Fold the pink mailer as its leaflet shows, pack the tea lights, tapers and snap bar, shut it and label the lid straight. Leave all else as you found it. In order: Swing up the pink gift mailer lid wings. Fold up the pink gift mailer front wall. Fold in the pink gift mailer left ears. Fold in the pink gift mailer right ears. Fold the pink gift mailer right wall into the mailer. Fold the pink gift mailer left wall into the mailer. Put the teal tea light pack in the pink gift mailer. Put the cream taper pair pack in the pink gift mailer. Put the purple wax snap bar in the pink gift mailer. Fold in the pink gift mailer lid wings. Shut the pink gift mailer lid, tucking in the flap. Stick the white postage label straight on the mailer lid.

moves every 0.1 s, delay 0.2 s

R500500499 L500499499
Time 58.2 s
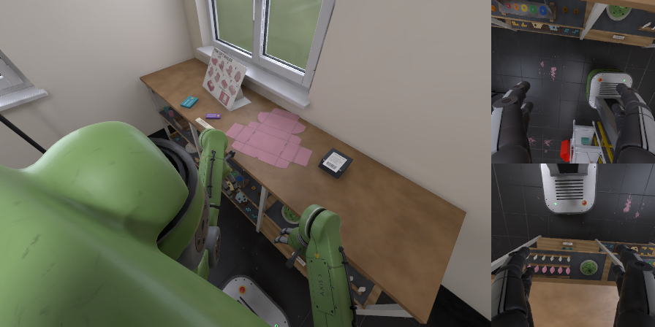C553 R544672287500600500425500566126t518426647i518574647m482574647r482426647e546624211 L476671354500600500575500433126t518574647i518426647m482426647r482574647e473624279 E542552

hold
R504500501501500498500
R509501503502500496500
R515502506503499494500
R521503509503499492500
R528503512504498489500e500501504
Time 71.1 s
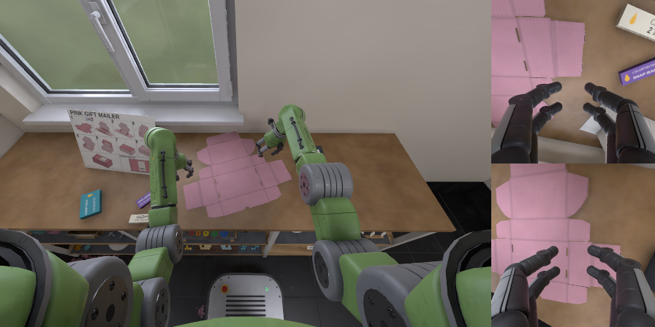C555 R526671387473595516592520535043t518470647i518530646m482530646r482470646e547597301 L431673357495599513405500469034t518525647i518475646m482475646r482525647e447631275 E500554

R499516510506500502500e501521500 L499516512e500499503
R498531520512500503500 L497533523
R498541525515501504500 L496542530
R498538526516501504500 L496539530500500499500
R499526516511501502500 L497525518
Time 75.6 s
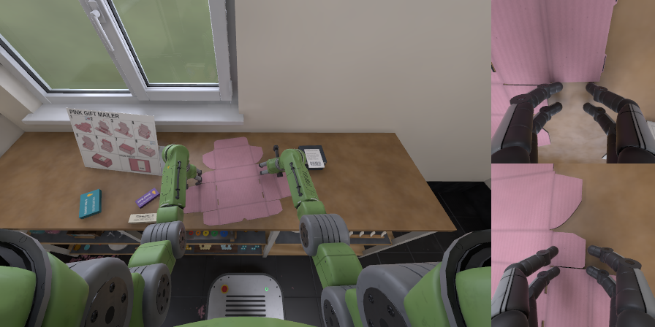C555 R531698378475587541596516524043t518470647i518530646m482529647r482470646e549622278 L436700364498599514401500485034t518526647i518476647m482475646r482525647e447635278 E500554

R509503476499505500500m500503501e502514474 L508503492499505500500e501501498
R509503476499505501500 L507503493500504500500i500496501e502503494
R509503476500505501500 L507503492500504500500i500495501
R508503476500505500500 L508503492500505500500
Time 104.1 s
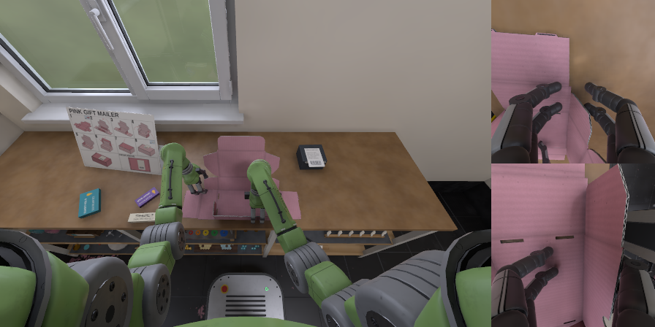C555 R514697323501598480499480402060t519463645i518539646m482539646r482468646e542639265 L451696354525597501494501600034t519525647i518474647m482475647r482525647e447635279 E500554

L512496484495468504500
L512496485495468504500
L515497486496467503500r500497499
L516496488497467503500r500496499
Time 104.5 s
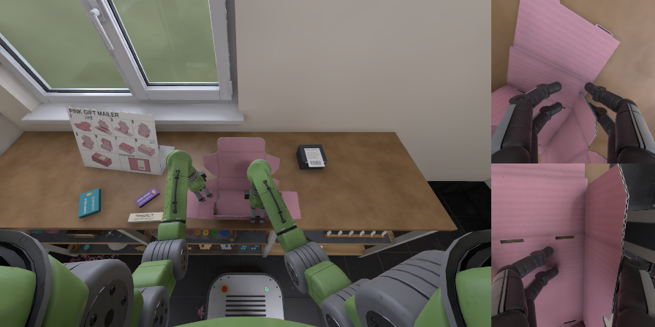C555 R514697323501598480499480402060t519463645i518539646m482539646r482468646e542639265 L456694346518598504453505588034t519525647i518474647m482475647r482527647e450637268 E500554

L517496490497467503500
Re500500502 L519497492498468503500r500496499e505502490
L520498494499467503500r500496499
L521498495500467503500r500496499
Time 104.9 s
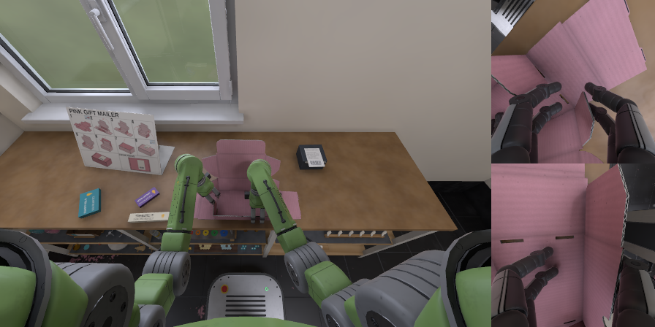C555 R514697324501598480499480402060t519463645i518539647m482539646r482467646e542639265 L462692342511599507418505557034t519525647i518474647m482475647r482527647e452637261 E500554

L522499497500467502500
L521499499501469502500i500501500r500496500
L514500500501480501500
hold
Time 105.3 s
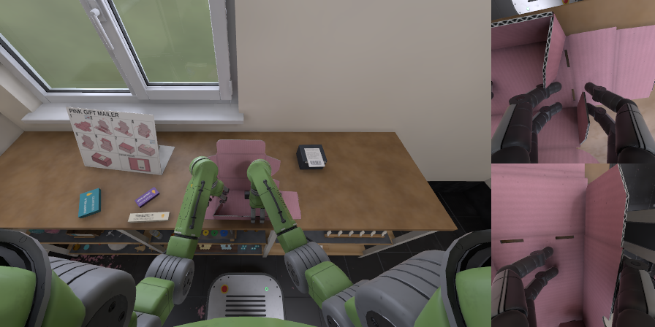C555 R514697324501598480499480402060t519463645i518539647m482539646r482467646e542639265 L470692340502599510401501513034t519525647i518474647m482475647r482525646e455637259 E500554

hold
hold
Lr500499500
hold
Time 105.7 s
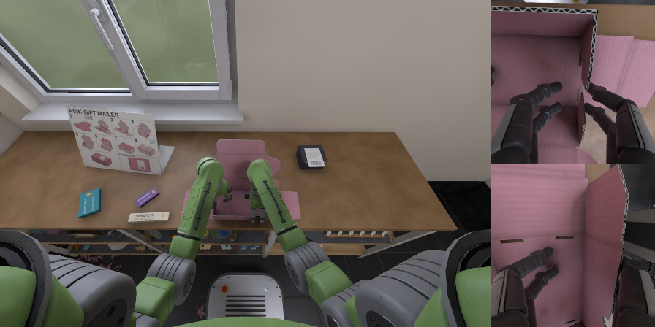C555 R514697324501598480499480402060t519463645i518539647m482539646r482467646e542639265 L472692340500599511400500501033t519525647i518475647m482475647r482523647e456637258 E500554

Lr500500499
L500501500499500500500
L498501499493500500500
L497501498487500500500r500500501
L496501498484500500500r500500501
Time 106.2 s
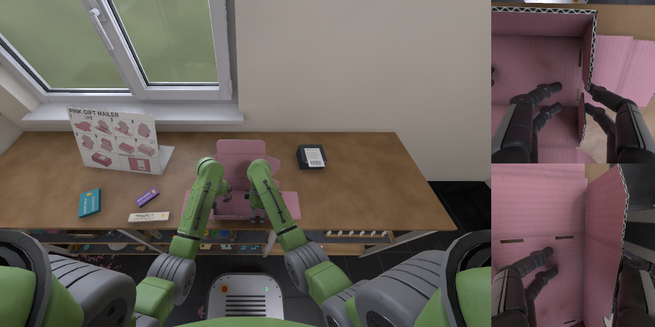C555 R514697324500598480499480402060t519463645i518539647m482539646r482467646e542639265 L472692340500599511400500501033t519525647i518475647m482475647r482524646e456637259 E500554

L496501498484500501500
L497500499490500501500
L499500500496500500500r500499499
hold
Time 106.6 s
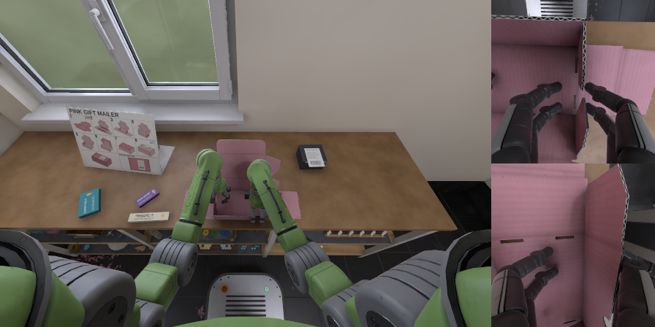C555 R514697323501598480499480402060t519463645i518539646m482539646r482467646e542639265 L471692338500600491400500501033t519525647i518475647m482475647r482525647e457633269 E500554

hold
Lm500509500r500501500
Lm500514496
Lm500514496r500493502
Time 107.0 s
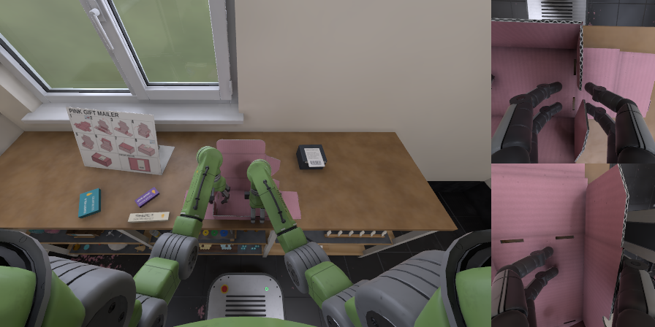C555 R514697324501598480499480402060t519463645i518539647m482539646r482467646e542639265 L470692338500599487400500501033t519525647i518475647m482475647r482525646e457632271 E500554

Lm500514495r500486496
Lm500512496r500486496
Lm500511496
Lm500510496r500495499
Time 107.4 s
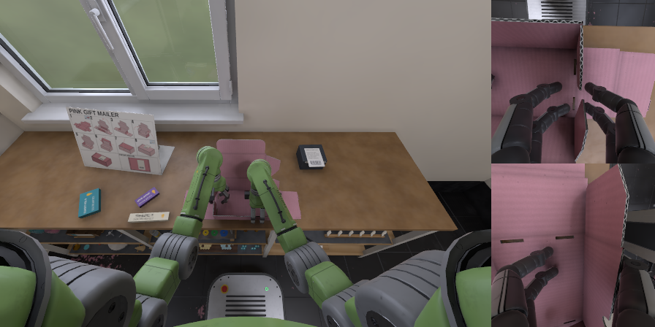C555 R514697323501598480499480402060t519463645i518539647m482539646r482467646e542639265 L470692338500599488400500501033t519525647i518475647m482490643r482521647e457632270 E500554

Lm500508496
Lm500511495
Lm500511494
Lm500512492
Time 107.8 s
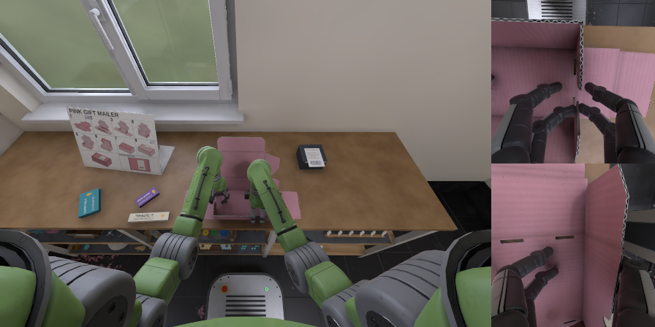C555 R514697323501598480499480402060t519463645i518539647m482539646r482467646e542639265 L470692338500599488400500501033t519525647i518475647m482500640r482515645e457632271 E500554

Lm500512492
hold
Lm500511492
hold
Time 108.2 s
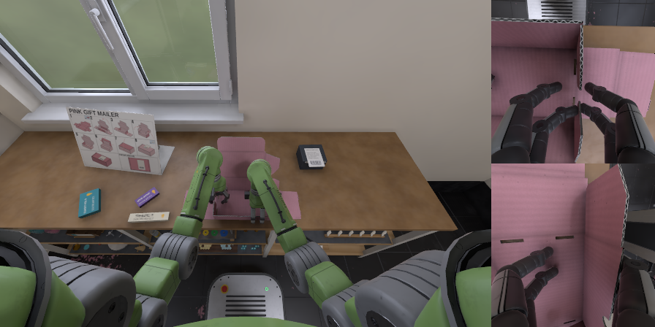C555 R514697323501598480499480402060t519463645i518539646m482539646r482467646e542639265 L470692338500599488400500501033t519525647i518475647m482503639r482517645e457632270 E500554

L499502498504500500500
L497507495511500500500
L495511492516500500500
L495512491518500500500
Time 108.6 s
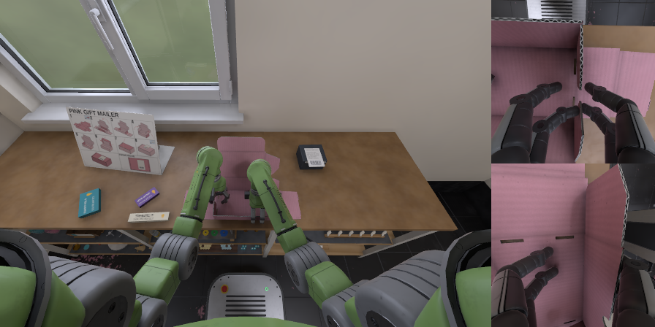C555 R514697323501598480499480402060t519463645i518539646m482539646r482468646e542639265 L470692338500599490400500501033t519525647i518475647m482504638r482518646e457633269 E500554

L496509494515500500500
hold
Rr500493501
hold
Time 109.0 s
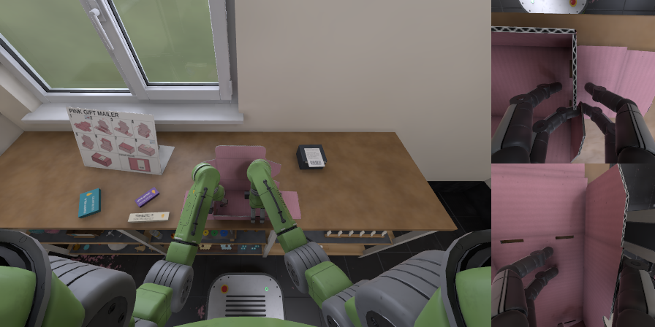C555 R514697324501598480499480402060t519463645i518539647m482539646r482467646e542639265 L468696336500599512400500501033t519525647i518475647m482504637r482519646e454639254 E500554

Rr500495501 L500500499500500500500
hold
hold
Lt500484499i500508501m500499500
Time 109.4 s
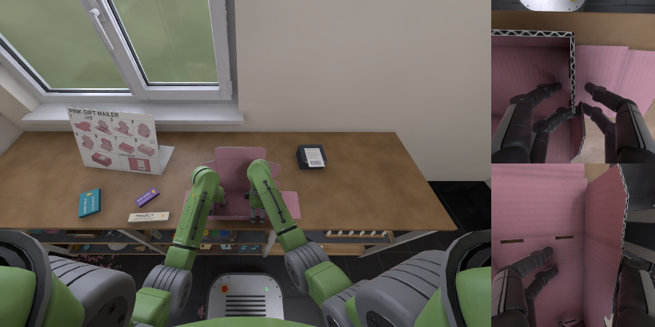C555 R514697323500598480499480402060t519463645i518539646m482539646r482467646e542639265 L468697336500599514400500501033t519525647i518475647m482504637r482519646e454639252 E500554

Lt500480495i500514496
Lt500480494i500514496
Lt500483493i500514495m500502499
Li500513494m500505497
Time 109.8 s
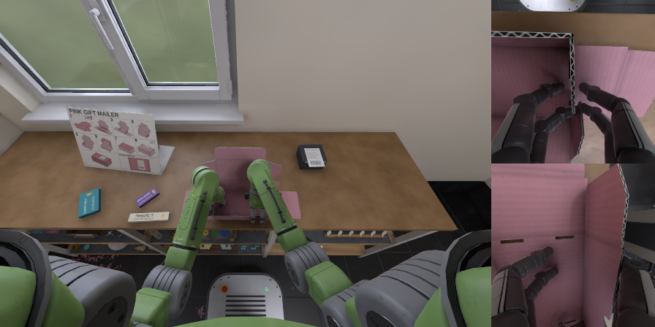C555 R514697323501598480499480402060t519463645i518539646m482539646r482467646e542639265 L468697336500599514400500502013t519511646i518482647m482502638r482517646e454639252 E500554

Lt500483492i500513494m500508496
Lt499482491m500510495
hold
hold
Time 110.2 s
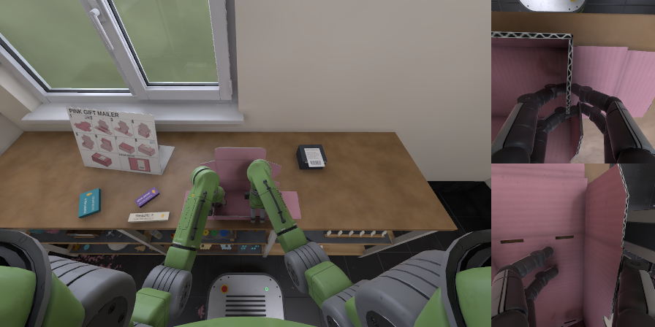C555 R514697323500598480499480402060t519463645i518539646m482539646r482467646e542639265 L468697336500599514400500501000t519501643i518487644m482502638r482517646e454639252 E500554

Rr500493501
Rt500497501
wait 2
L503501500499500500500
L506502500497500500500
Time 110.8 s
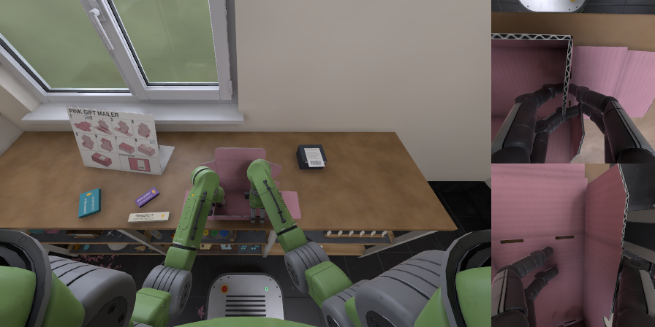C555 R514697323500598480499480402060t519463645i518539647m482539646r482467645e542639265 L468697336500599514400500502000t518498642i518484645m482504638r482518646e454639252 E500554

L508502499496499500500
L508503499496499500500m500500499
L508503500496500500500
L508503500497500500500m500500498
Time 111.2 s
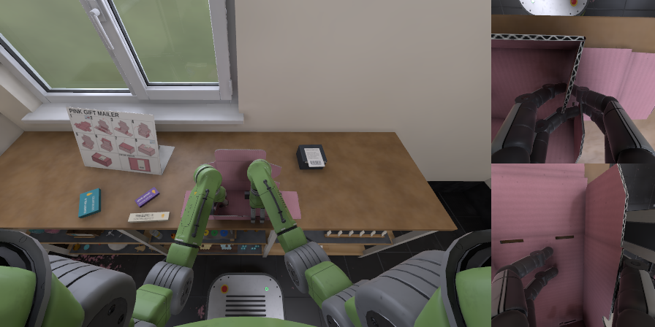C555 R514697324500598480499480402060t519463645i518539647m482539646r482467645e542639265 L470697336500600510400500501000t517498642i518484645m482504638r482519646e454638254 E500554

Lm500502497
L503502500499499499500m500505497
Lm500507497r500495499
hold
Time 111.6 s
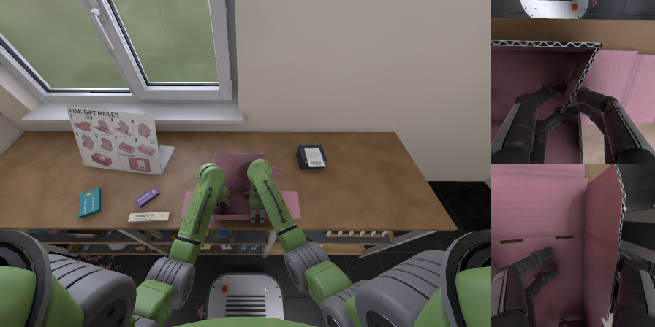C555 R514697324500598480499480402060t519463645i518539647m482539646r482467645e542639265 L472698335499600506400499502000t517498643i518484645m482501637r482517646e455638256 E500554

L501500501500500500500
hold
R501510495
R500502494495500501500
R500493492494500501500
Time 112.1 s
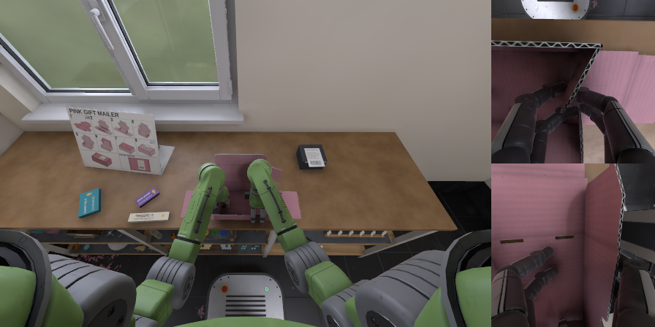C555 R514697324500598480499480402060t519463645i518539647m482539646r482467645e542639265 L473698335500600506400500502000t517498643i518484645m482503638r482518646e455638257 E500554

R499491486491500501500t500499501
R499492481488500500500i500501500m500501500r500497500
R500495476486500500500 L500501498
R500497474486500500500r500499500 L500501497
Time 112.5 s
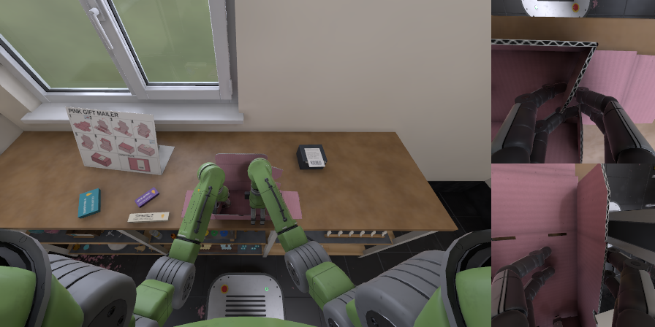C555 R514695320500596473499473404063t519460646i518539647m482539646r482461647e542637265 L473698335500600506400500501000t517498642i518484645m482503638r482518646e455638256 E500554

R500498475490500501500 L500501492
R500499477 L500501486
R500500478 L500502481
R500500478 L500502480
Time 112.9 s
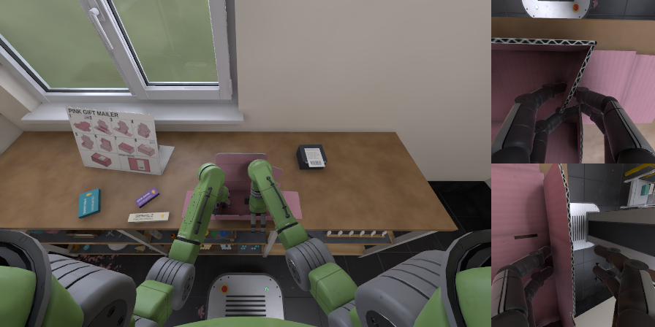C555 R513693309499590457499457410064t519460646i518540646m482540646r482460646e542633265 L473698334500600506400500501000t517497642i518484645m482503638r482518646e455638255 E500554

R500500477 L499502481
R500500478 L499502481500499500500
R500500479 L499502481
R500501479499499499500 L500502481
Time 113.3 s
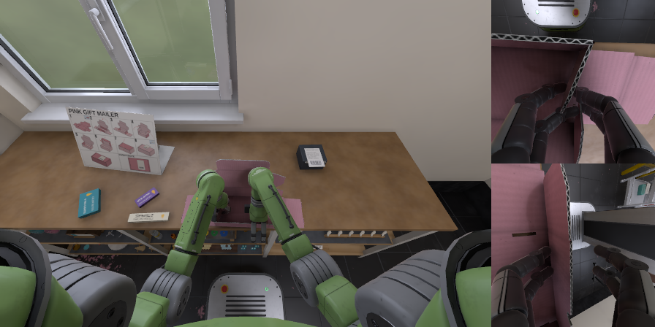C555 R513693301499590457499457410064t519460646i518540646m482540646r482459647e544633257 L473698327500600506400500501000t517497642i518484645m482503638r482518646e454638249 E500554

R500500486 L500502481m500502499
Re500477497 L500501482m500503499
R500500499500500501500 L499501487
L499502494499500500500m500505498
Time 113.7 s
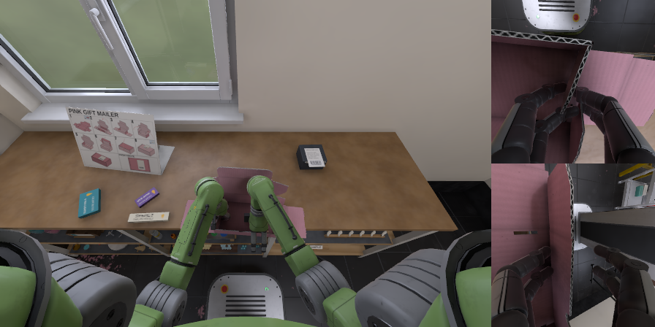C555 R513693293500590456500456410064t519460646i518540646m482540646r482459647e546633251 L472698320500600507400500500000t517497642i518484645m482503638r482518646e452638242 E500554

L500502498m500507497
Lm500508496
hold
hold
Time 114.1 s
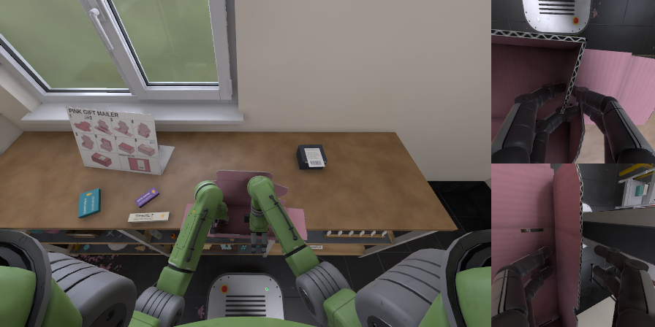C555 R513693293500590456500456410064t519460646i518540646m482540646r482459647e547633251 L472698317500600506400500500000t517497642i518484645m482503638r482518646e451638239 E500554

R500500498
R501500497
hold
R500499499
hold
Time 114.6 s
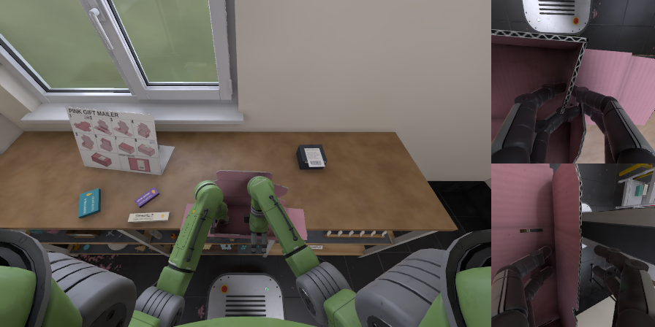C555 R513694293500590456500456410064t519460646i518540646m482540646r482459647e547633251 L472698317500600506400500500000t517497642i518484645m482504638r482519646e451638239 E500554

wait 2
R501500501 L500502500 B499500500
R501500502 L500502501 B497500500
R501500503 L501501503 B496501500
R501499504 L501501504 B494501500
